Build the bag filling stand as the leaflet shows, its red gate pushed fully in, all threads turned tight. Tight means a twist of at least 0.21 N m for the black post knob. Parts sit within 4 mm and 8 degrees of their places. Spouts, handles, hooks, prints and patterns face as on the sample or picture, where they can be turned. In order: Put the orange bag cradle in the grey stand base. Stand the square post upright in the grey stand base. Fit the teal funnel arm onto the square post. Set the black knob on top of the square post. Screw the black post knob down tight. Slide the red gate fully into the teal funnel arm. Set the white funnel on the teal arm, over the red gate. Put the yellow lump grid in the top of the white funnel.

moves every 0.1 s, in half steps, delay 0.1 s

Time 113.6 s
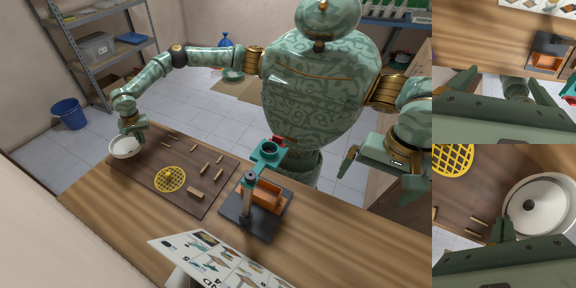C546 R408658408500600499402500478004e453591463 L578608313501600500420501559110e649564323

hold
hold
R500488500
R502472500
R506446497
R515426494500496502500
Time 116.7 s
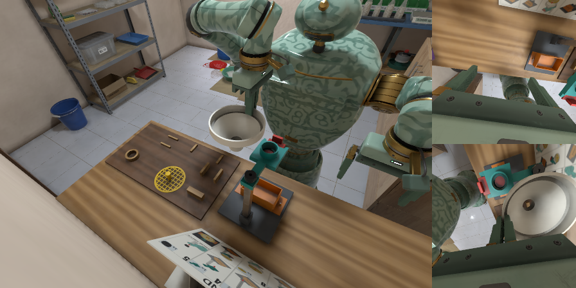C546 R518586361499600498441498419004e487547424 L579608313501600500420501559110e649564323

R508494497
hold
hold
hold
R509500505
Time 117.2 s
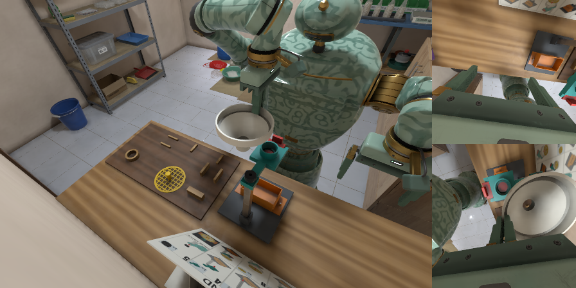C546 R520585360499600498442498419004e488547423 L578608313501600500420501559110e649564323

R523502507
R546504511
R564508513
R572510516
R568514516
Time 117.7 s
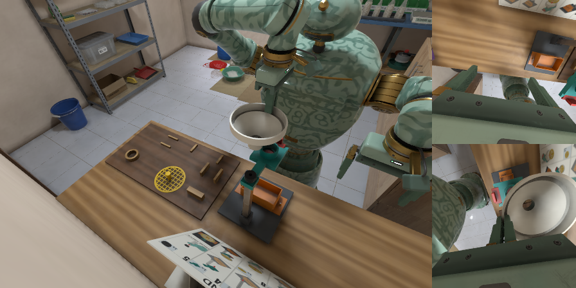C546 R530587362499600498442498419004e490547421 L578608313501600500420501559110e649564323

R548516511
R525516505
R508514503e500502498
R502512502
R500514502
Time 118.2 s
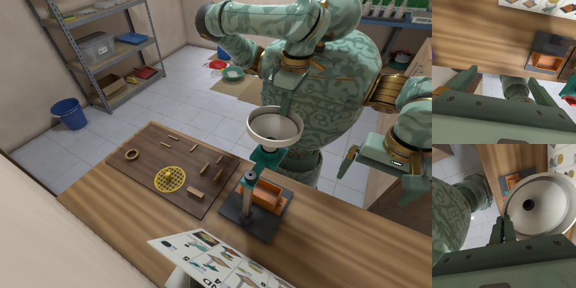C546 R539591364499600498441498419004e492548418 L578608313501600500420501559110e649564323

R500518500
R498520500
R498520502
R500516502
R502512500
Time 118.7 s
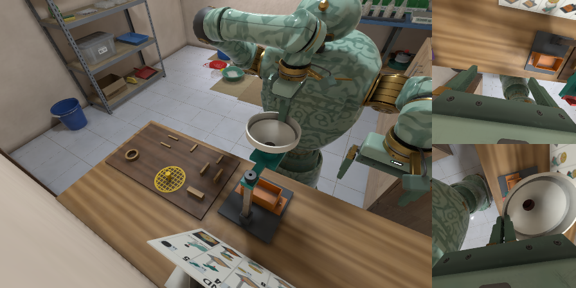C546 R539597364499600498441498419004e490551417 L578608313501600500420501559110e649564323

R500506500
hold
hold
R500502500500500500518
hold
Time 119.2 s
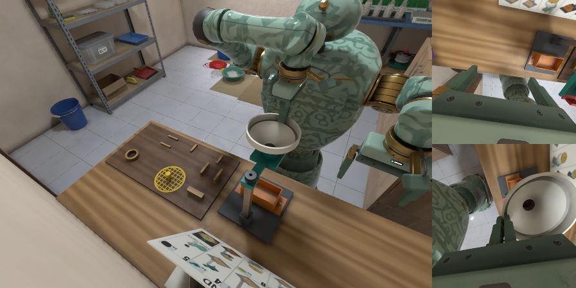C546 R539598364499600497442497419004e490551417 L578608313501600500420501559110e649564323

hold
hold
R500496502
R500488502
R498474502
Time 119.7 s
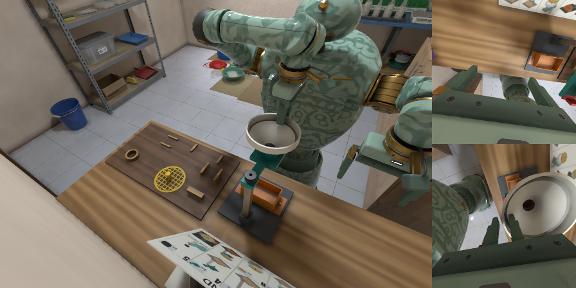C546 R539598364499600497442497419022e490551416 L578608313501600500420501559110e649564323

R486454504500502500500
R466442504500506500500
R432456506500512500500
R404480507500516500500
R390502508502518500500
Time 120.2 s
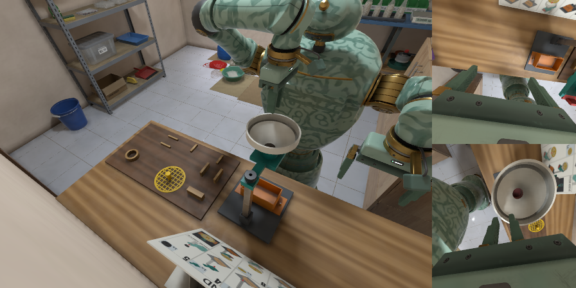C546 R529587365499600497437497423022e489547422 L579608313501600500420501559110e649564323

R390514508502520500522
R394528510500520500500
R398542509500520502500
R404556509500520502500
R410564506500520500500
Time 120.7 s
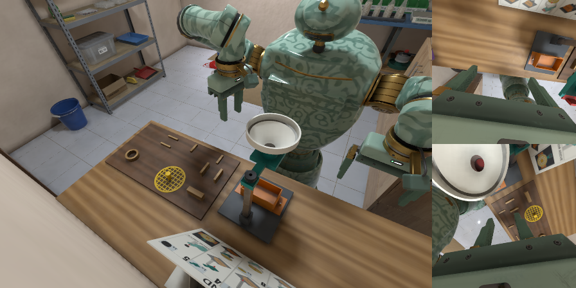C546 R500594367500600498424498435044e476552433 L578608313501600500420501559110e649564323

R414570508500520500500
R418572507500518502500
R418574507500518502500
R418574507500518500500
R418574507500520500500
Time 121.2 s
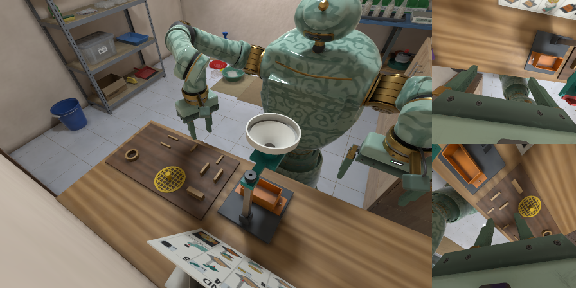C546 R477614369499600499414499450044e465563439 L578608313501600500420501559110e649564323

R418574507500520500500
R420574505500518500500
R420574505500518500500
R420574507500518502500
R422576507500520502500
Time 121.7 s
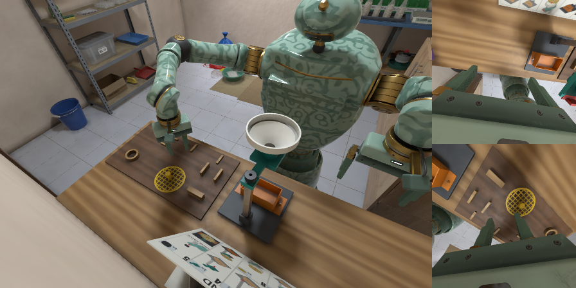C546 R455634370500600499406500466044e459576442 L578608313501600500420501559110e649564323

R428578506500518500500
R438574505498516500500
R458560503498514500500
R478544500500510502500
R492524499500506502500
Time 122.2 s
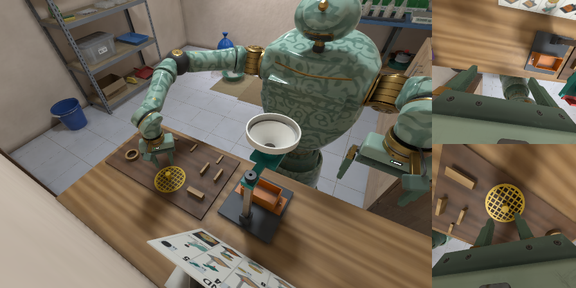C546 R439653372500600500402500480044e457587441 L578608313501600500420501559110e649564323

R500510500
hold
hold
R500498500
hold
hold
